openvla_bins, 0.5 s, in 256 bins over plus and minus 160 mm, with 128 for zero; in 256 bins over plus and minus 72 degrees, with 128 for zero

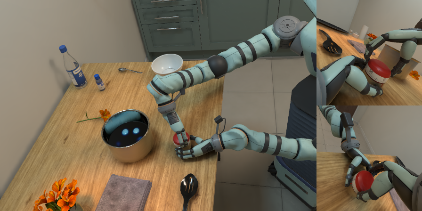R 81 116 1035, 19 68 70, 30 64 -71, 55, tips 12 6 104, 18 75 105, 3 73 105. L 91 144 1057, -69 -11 71, 60 -65 48, 56, tips 13 -3 105, 18 -71 105, 4 -72 105. Camera 874, -19 -69 -70

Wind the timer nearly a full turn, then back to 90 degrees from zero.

130 128 128 146 192 194 128 128 128 128 128 128 128 128 128 128 128 128 128 128 128 128 132 128 128 128 128 128 128 128 128 128
